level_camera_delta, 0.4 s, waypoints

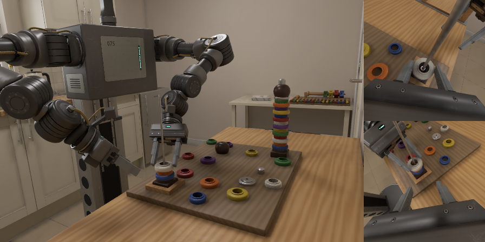R -150 261 646, 61 69 37, 52 0 -85, 60. L -66 286 729, -16 69 -70, -97 0 23, 53. Camera 379, -1 22 97, 100 5 0

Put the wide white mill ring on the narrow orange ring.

R500501499 L500502500500501500518
